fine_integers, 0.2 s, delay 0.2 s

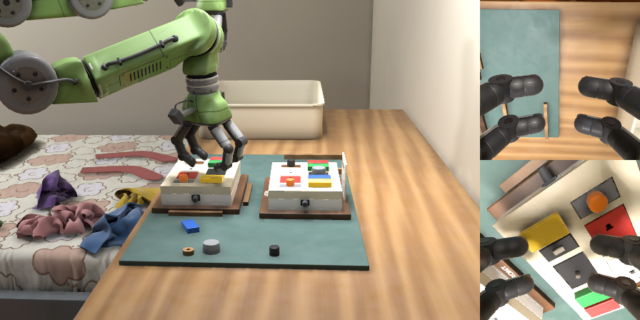R 495 19 83, 6 9 -99, -83 56 0, 47, tips 18 -32 131, 18 31 131, -18 31 130, -18 -31 130. L 473 385 259, 0 0 -100, 6 100 0, 26, tips 18 21 131, 18 -21 131, -18 -20 130, -18 21 131. Base. Camera 610 -1187 430, -5 96 -27, 100 4 -2
49484,1918,8276,-14284,26875,820,4675,1846,-3156,13082,1842,3120,13104,-1842,3105,13047,-1842,-3100,13048,47343,38487,25947,909,31367,-24,2633,1797,2133,13107,1842,-2100,13090,-1842,-1994,13015,-1842,2059,13066,0,0,0

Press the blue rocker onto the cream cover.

48806,-8424,7973,-7567,28603,663,4654,1846,-3119,13079,1842,3095,13096,-1842,3096,13072,-1842,-3090,13073,47364,38550,25927,886,31356,-25,2657,1798,2128,13108,1842,-2081,13126,-1842,-1984,13015,-1842,2083,13077,6,7,0
